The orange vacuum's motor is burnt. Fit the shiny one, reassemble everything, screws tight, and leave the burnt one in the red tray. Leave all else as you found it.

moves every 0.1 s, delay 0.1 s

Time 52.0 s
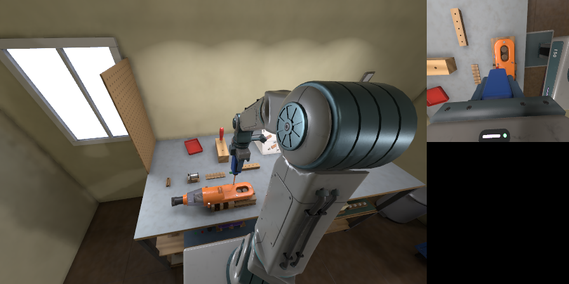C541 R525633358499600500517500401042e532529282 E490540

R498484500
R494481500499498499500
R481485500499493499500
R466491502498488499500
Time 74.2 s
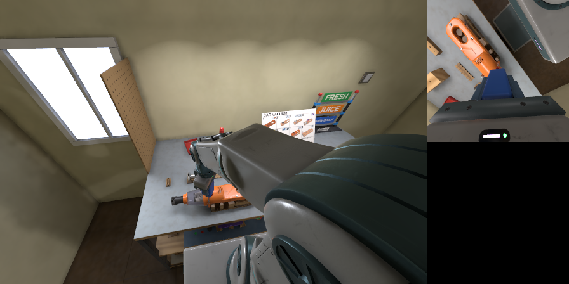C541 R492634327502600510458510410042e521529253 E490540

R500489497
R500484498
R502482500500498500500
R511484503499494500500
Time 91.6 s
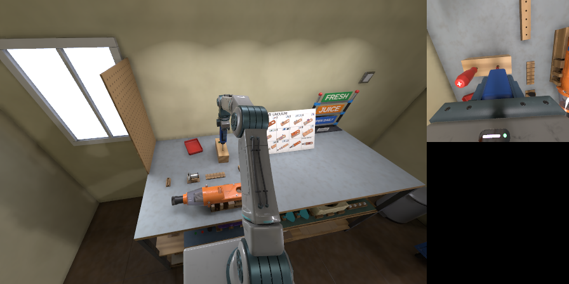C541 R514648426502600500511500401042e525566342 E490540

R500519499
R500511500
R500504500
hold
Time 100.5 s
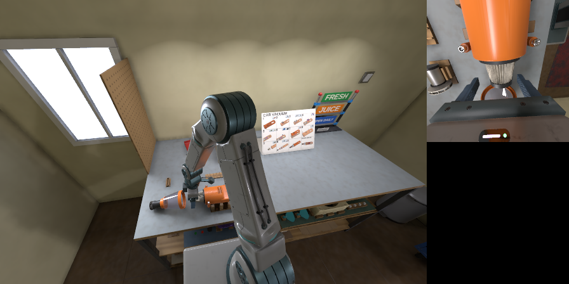C541 R473681342485599497516500401076e511544316 E490540

R520496499498500510500e543499510
R512498500499500506500
R504500500
hold
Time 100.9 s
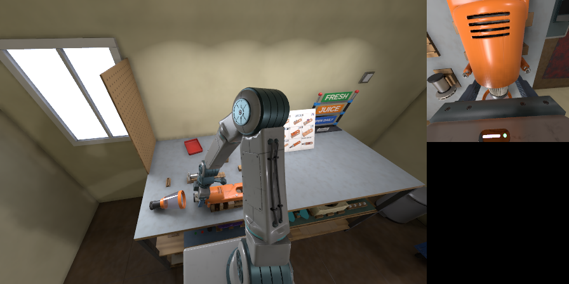C541 R479680342475597497516500401076e523544319 E490540

hold
R501500500500500500460
R500500500500500500460
R500500500500500500460
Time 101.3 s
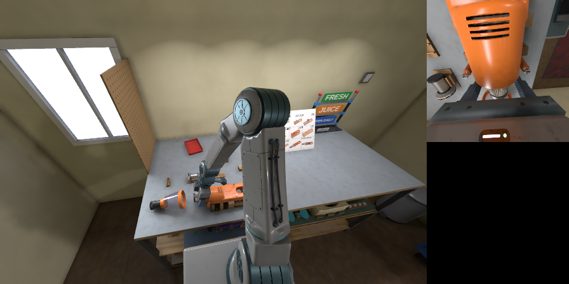C541 R479680342475597497516500401052e523544319 E490540

R500500500500500500460
R500500500500500500490
R500500500500500500490
R500500500500500500490
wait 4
R496500500
R492500499
R491500498
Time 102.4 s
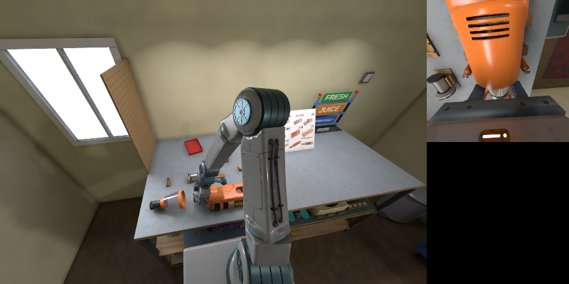C541 R478680342475597496516500401051e522544319 E490540

R493500499
R496500500
R498500500
hold
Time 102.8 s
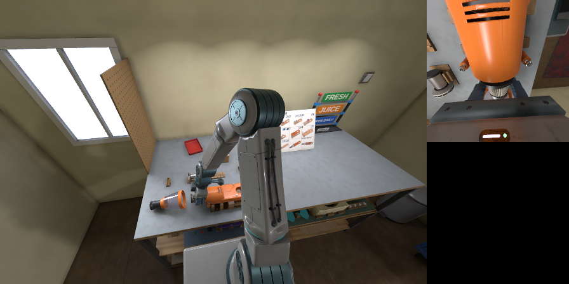C541 R475680341475597496516500401051e521544319 E490540

hold
R500505500500500495500
R499510500501500489500
R497513500502500485500
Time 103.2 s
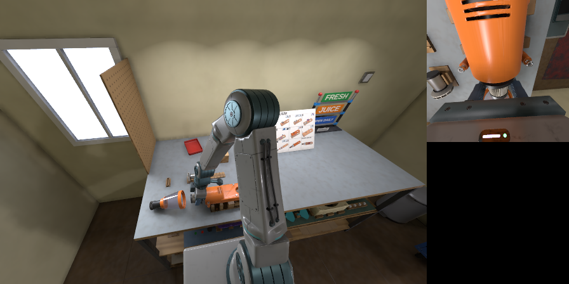C541 R475683341485599497516499401051e513545318 E490540

R498513500503500484500
R499512500503500488500
R500511500502500493500
hold
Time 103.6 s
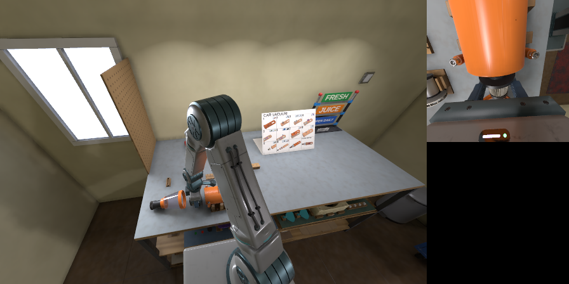C541 R474688341499600500516500401051e496548314 E490540

R501502500
R500500500
hold
R500500500500500500524
hold
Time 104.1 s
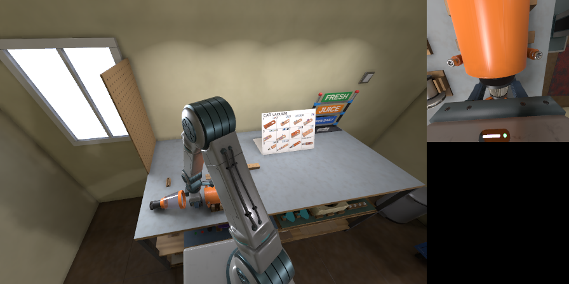C541 R474689341500600500515500401056e495548314 E490540

hold
hold
hold
hold
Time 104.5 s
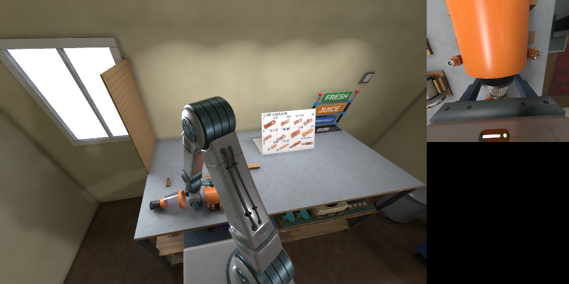C541 R474689341500600500515500401075e495548314 E490540

R500492500
R500482500
R501468500
R504459500500500500506
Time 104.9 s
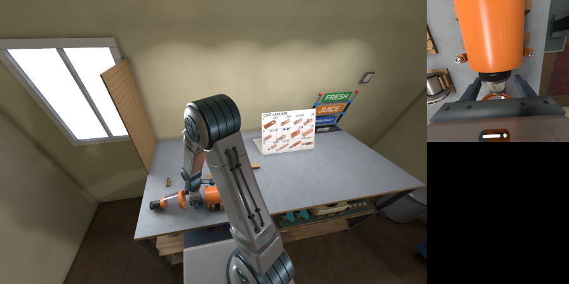C541 R474681341500600500515500401075e499543309 E490540

R516457502
R530462504499500500509
R543474507
R551484508500500500510
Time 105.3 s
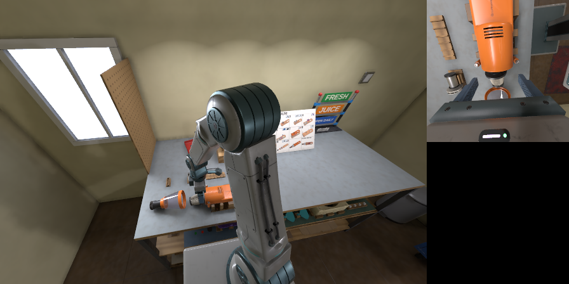C541 R486665343500600500516500401091e513535298 E490540

R554489507
R552491507500500500506
R544497507
R534504506
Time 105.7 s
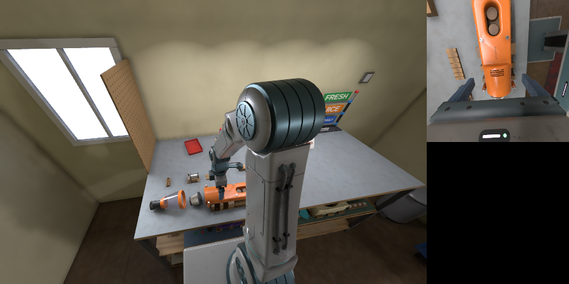C541 R509662347499600500516500401107e522532294 E490540

R520511503
R509513501
R502508500
R500503500
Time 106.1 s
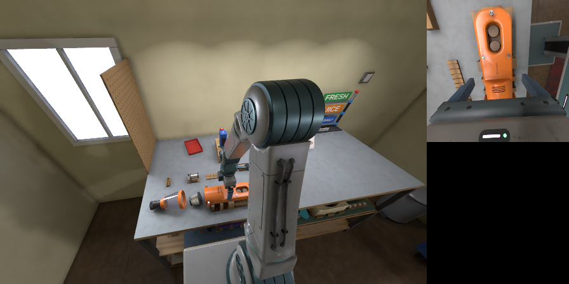C541 R513666347500600500516500401107e523534298 E490540

hold
hold
hold
hold
R500505501
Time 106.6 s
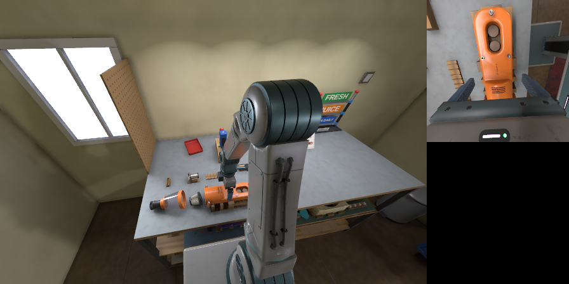C541 R513666347500600500516500401107e523534298 E490540

R500512501500501500497
R500519501
R500521501499500500497
R500518500
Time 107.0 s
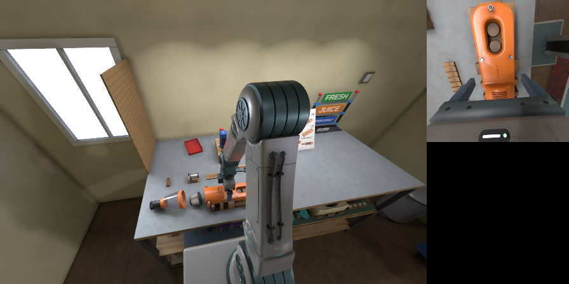C541 R513673348500600500515500401102e521537306 E490540

R500513500
hold
hold
R500500500
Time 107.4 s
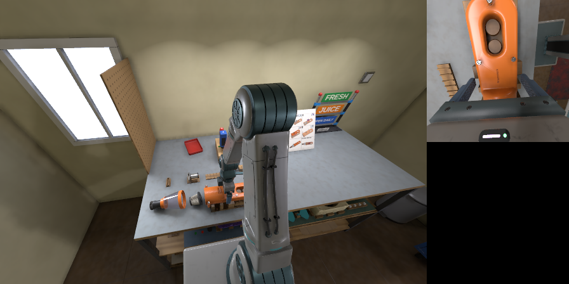C541 R513676347500600499515499401102e521539309 E490540

R500500500501500500460
R500500500500500500460
R500500500500500500460
R500500500500500500490
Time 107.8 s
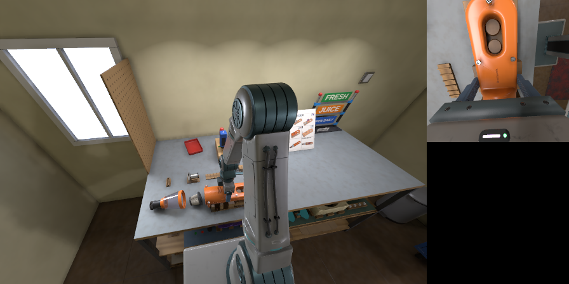C541 R513676347500600500515500401083e521538309 E490540

R500500500500500500490
R500500500500500499490
hold
hold
R501500500500500500500
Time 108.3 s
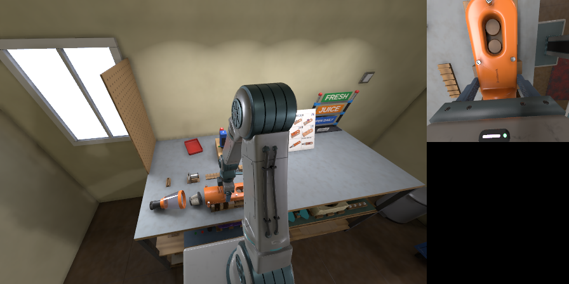C541 R513676347500600500515500401083e521538309 E490540

hold
hold
R500500500
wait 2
R500497500
R500494500
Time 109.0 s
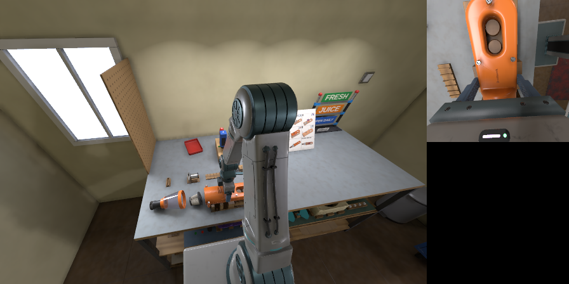C541 R513676347500600500515500401083e521538308 E490540

R500492500
R500493500
R500495500
hold
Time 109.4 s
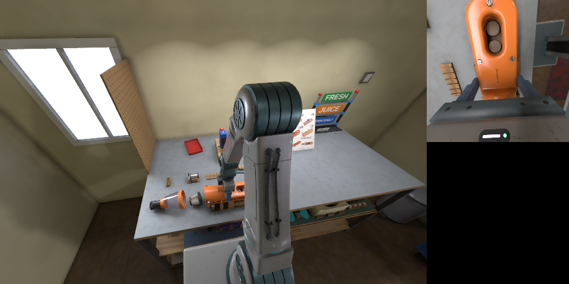C541 R513673347500600500515500401083e521537306 E490540

hold
hold
R500491500
R501482500
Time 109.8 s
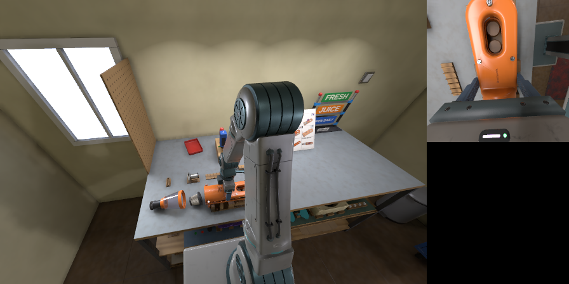C541 R513672347500600500515500401083e522536304 E490540

R504473500
R510470502
R524478504
R539489506
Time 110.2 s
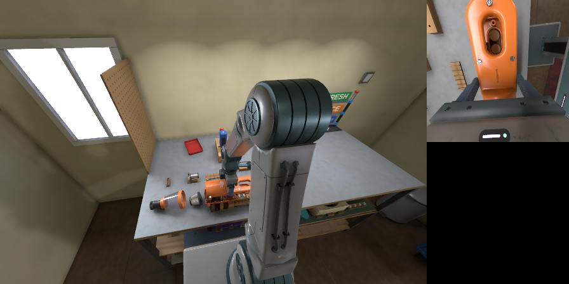C541 R521660349500600500515500401083e525532295 E490540

R550496508
R555497509
R558497509
R558498509
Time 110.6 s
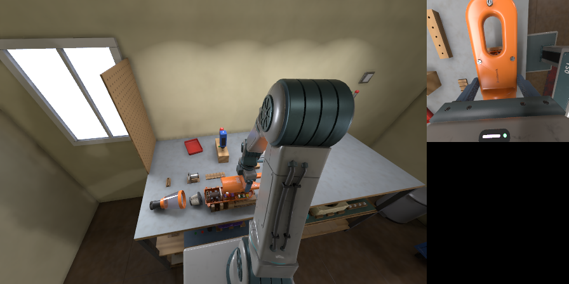C541 R541659352500600500515500401083e532533296 E490540

R558500509
R558502510
R558503510
R556506510
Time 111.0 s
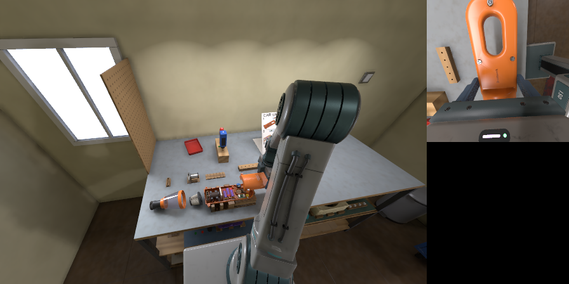C541 R567660356500600500515500401083e541536302 E490540

R552515511500500500500
R544526513e525522531
R525540513
R507550510
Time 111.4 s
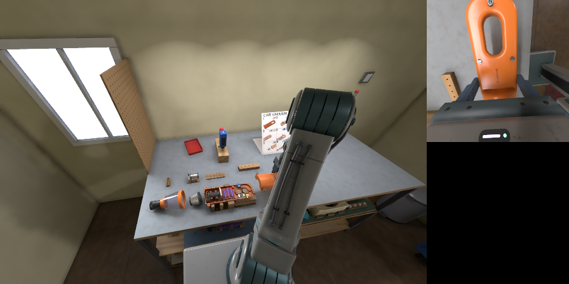C541 R584671362499600500515500401083e552545315 E490540

R499550506
R498543503
R497531501
R498519500
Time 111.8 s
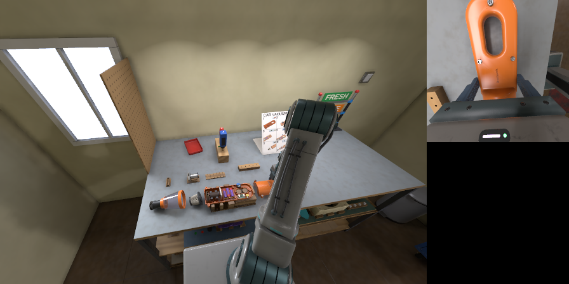C541 R584690363500600500515500401083e558555326 E490540

R500508500
R500502500
hold
hold
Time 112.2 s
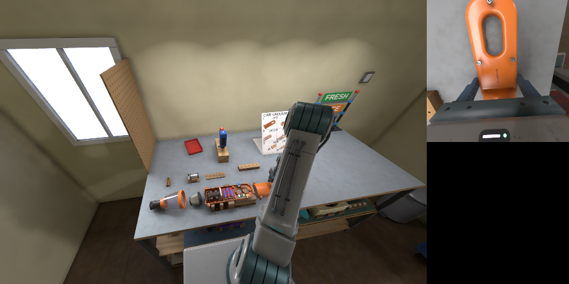C541 R584692363500600500515500401083e559556327 E490540

R500500500500500500523
hold
hold
hold
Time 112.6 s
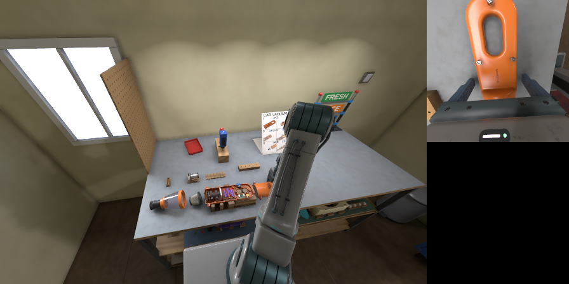C541 R584692363500600500515500401106e559556327 E490540

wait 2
R500491499
R499480499500500500497
R498467499
R494459498500500499463
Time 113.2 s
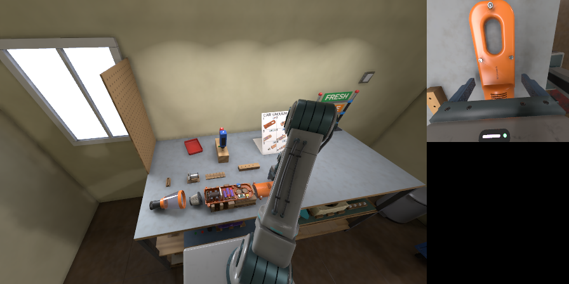C541 R584681363500600500515500401089e556551322 E490540

R481461495500500496500
R466468491501500492475e455475478
R455476488501500490500e448477478
R450481486501500490500e449481477
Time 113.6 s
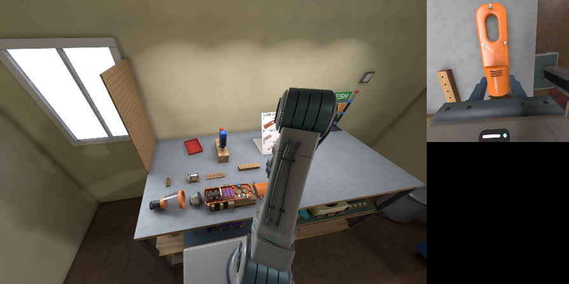C541 R571669360510599502515500401049e539540312 E490540

R450484486501500490500
R450485487501500489500
R448487489501500489500
R446489489502500489497
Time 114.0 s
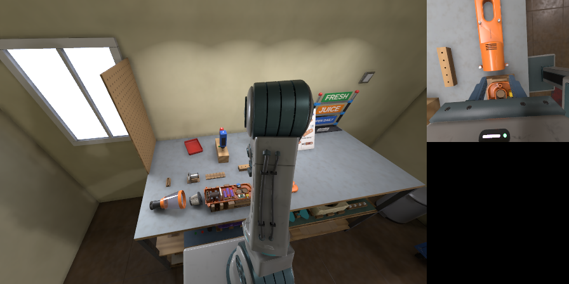C541 R546662353527596504515500401049e521535301 E490540

R446491490502500489500
R445493491501500489500
R445495492501501489500
R445496493502501489500
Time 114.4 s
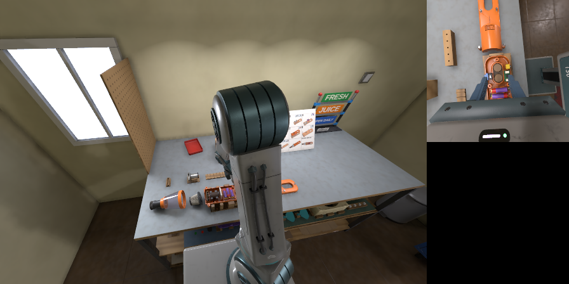C541 R525660349541591506515500401046e507535294 E490540

R446496493502500490500e464509493
R448497493501500490500
R458506494501500492500
R470516496501500495500
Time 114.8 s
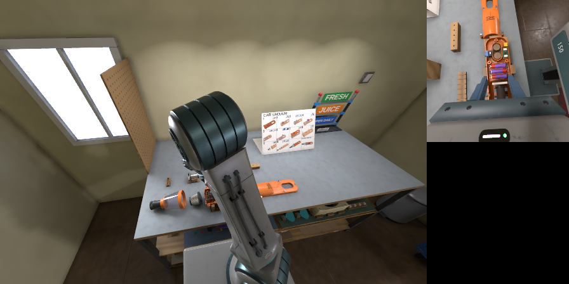C541 R504659346554584508515500401046e492539292 E490540

R485519498500500497500
R494517499
R500511500
R501504500
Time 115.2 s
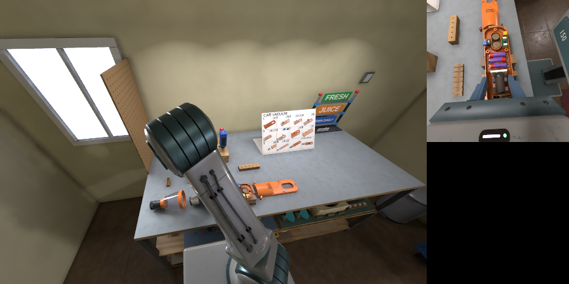C541 R500667346556582508515499401046e484544295 E490540

hold
hold
hold
R499506499500500500496
R499513497500500500492
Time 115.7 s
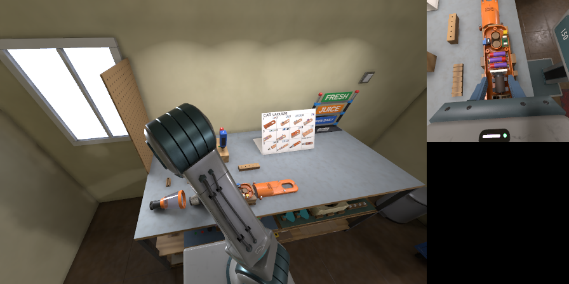C541 R499667345556582508515500401042e483545296 E490540

R498519497
R499521498
R499516499
R500510500
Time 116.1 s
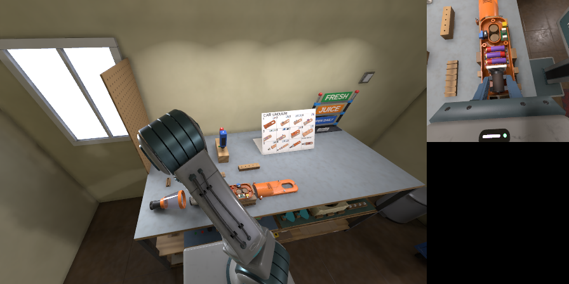C541 R499675344556582508515499401038e478549299 E490540

hold
hold
R500500500500500500462
hold
hold
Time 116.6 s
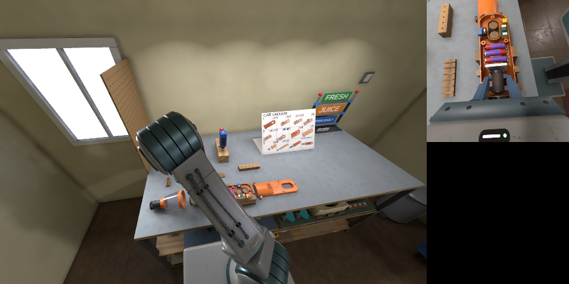C541 R499677344556582508515499401038e477550299 E490540

hold
hold
hold
hold
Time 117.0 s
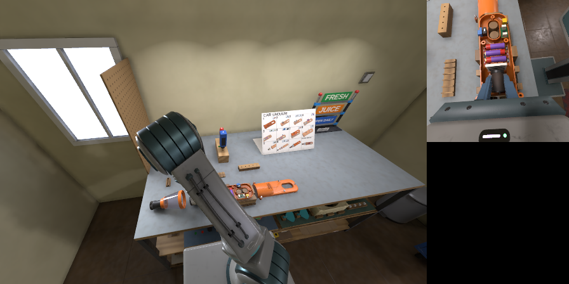C541 R499677344556582508515499401026e477550299 E490540

hold
R500491500
R500481500
R500469501
R499460504500498501500
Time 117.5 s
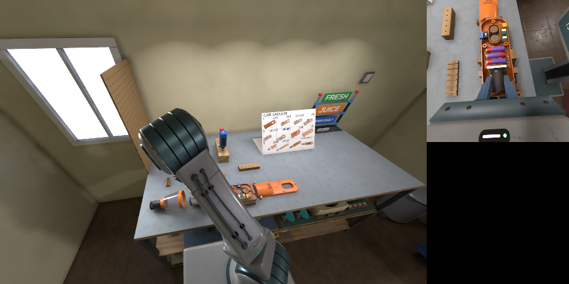C541 R499667345556583508515500401026e483545296 E490540

R495462518500493501500
R490471533500487501500
R484484549499480501500
R480492558499476502500e496507514
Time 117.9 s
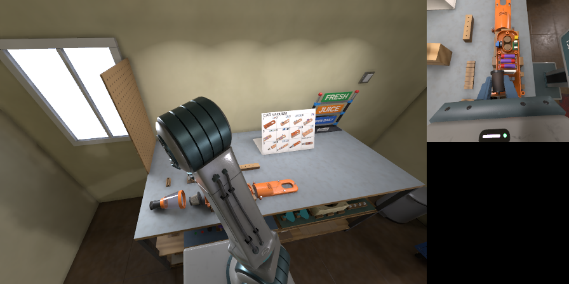C541 R494656358552584517533499406026e490541295 E490540

R479499561499474502500
R478502562499473503500
R478505562499473503500
R478506561499473503500
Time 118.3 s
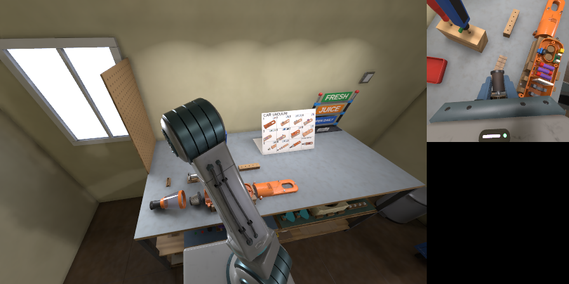C541 R484657387537586535570499428026e489546305 E490540

R477507561498473502500
R477507561498473502500
R477507560498473502500
R477507560498473502500
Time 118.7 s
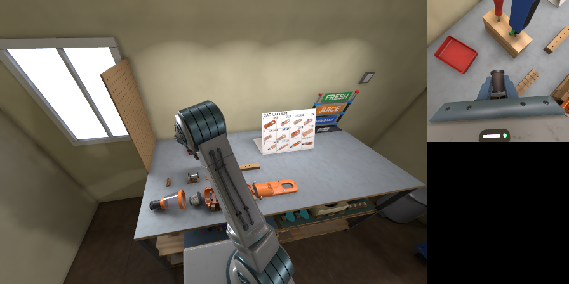C541 R475659410522588542590499456026e492554321 E490540

R477508559498473502500
R477508559497473502500
R476508559497473501500
R477509557498474501500
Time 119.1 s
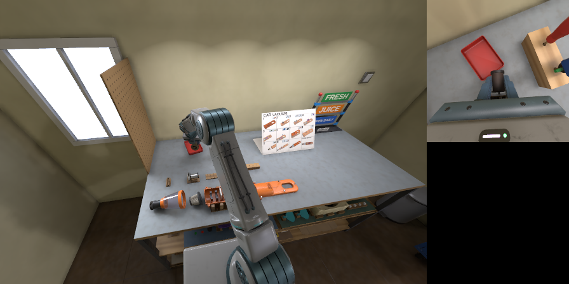C541 R466662435504590543600499494026e501570340 E490540

R480516547498478501500
R485521536499484501500
R492522520500491501500
R496519507500496501500
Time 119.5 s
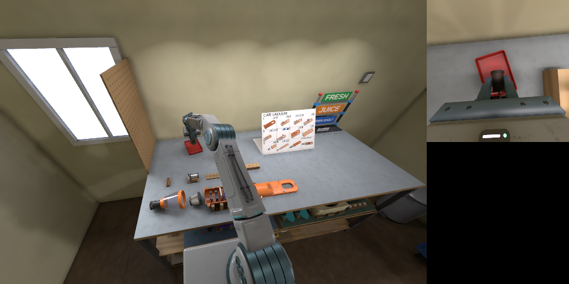C541 R460670450493591541598500518026e504590352 E490540

R498511501
R499504500
hold
hold
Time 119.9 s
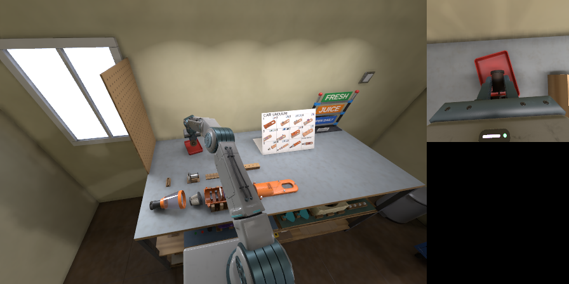C541 R459673451492591541598500520026e504592353 E490540

hold
R500507500
R500516499
R500524499
R500526500
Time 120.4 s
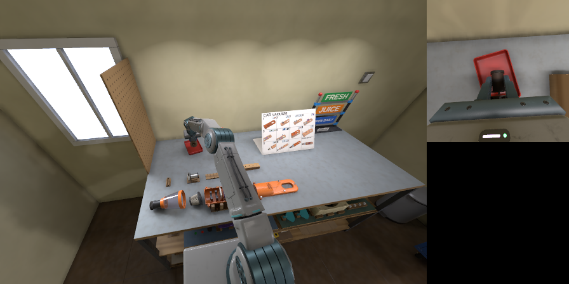C541 R459677451492591541598500519026e503595354 E490540

R500522500
R500515500
R500506500
hold
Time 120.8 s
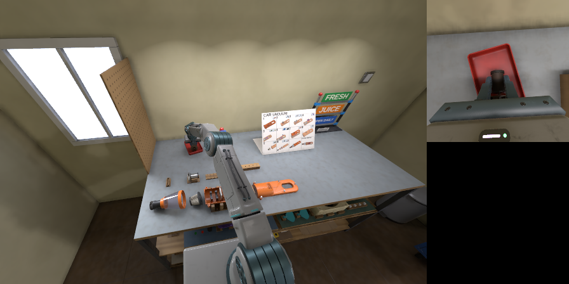C541 R459686451492591541598500519026e502599355 E490540

hold
R500501500500500500520
hold
hold
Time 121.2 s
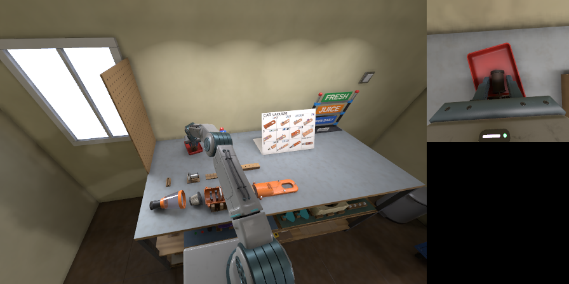C541 R459686451492591541598500519046e502599355 E490540

hold
hold
hold
hold
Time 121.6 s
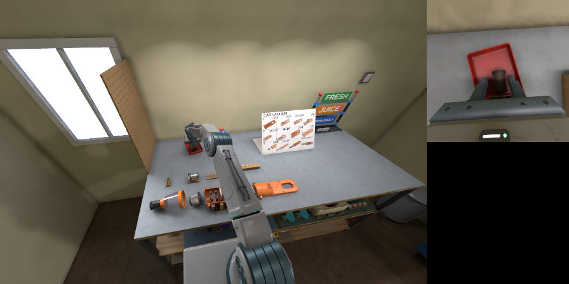C541 R459686451492591541598500519046e502599355 E490540

R500490500
R500478499
R501465494501504500500
R502460486501509499500
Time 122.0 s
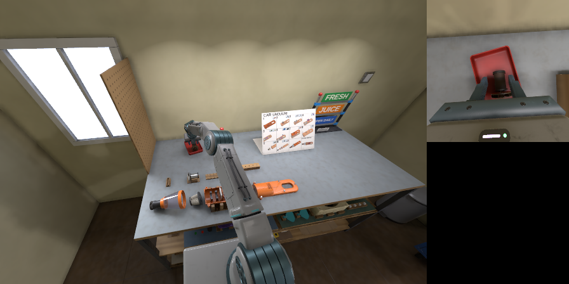C541 R459678450493591541599500517046e503593353 E490540

R504468471502519498500e481454474
R507483458503529498503e469455465
R508492450503534498500e463462461
R509495447503536497500e462472462
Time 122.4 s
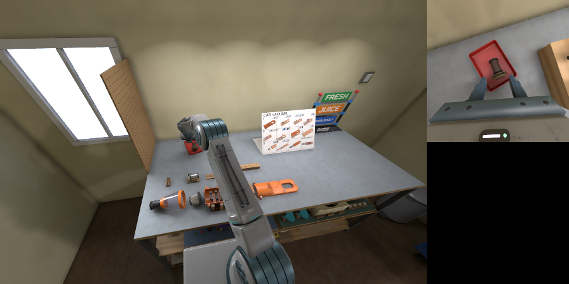C541 R462668434511589544598498480049e492574339 E490540

R509495446504537497500e463480463
R508495444504538497503
R508495443504538497500
R508496443503537497500
